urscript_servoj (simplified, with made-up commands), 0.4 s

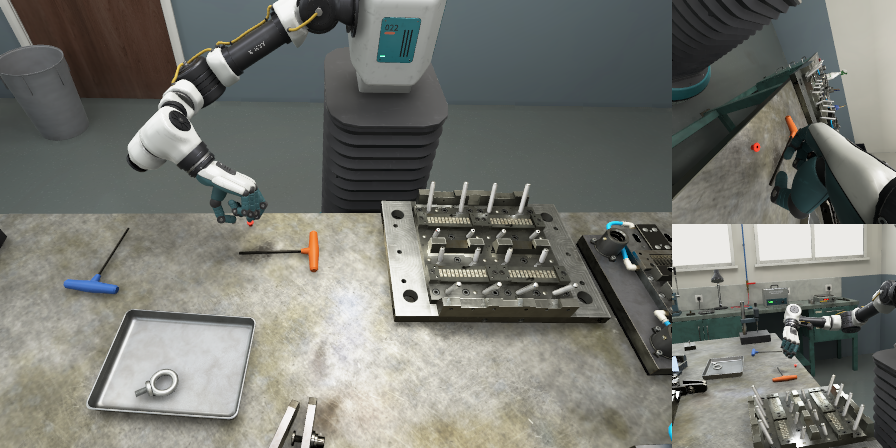R joints 16 60 88 -79 80 73, 458 -345 45, 47 7 -88, -10 99 3, 9, tips 17 30 107, 18 64 108, 6 43 74, -10 40 66, -21 39 60. Torso joints 272. Camera 1022 -208 686, -66 6 -75, 5 100 5
servoj([0.2761, 1.0386, 1.5310, -1.3719, 1.3935, 1.2681])
rq_move(231)
set_thumb([0.017, 0.030, 0.107])
set_index([0.018, 0.064, 0.108])
set_middle([0.006, 0.043, 0.074])
set_ring([-0.010, 0.040, 0.066])
set_little([-0.021, 0.039, 0.060])
set_torso([0.272])

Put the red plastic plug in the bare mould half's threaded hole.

servoj([0.1695, 1.0743, 1.5599, -1.2701, 1.4214, 1.0869])
rq_move(230)
set_index([0.017, 0.064, 0.108])
set_middle([0.006, 0.044, 0.074])
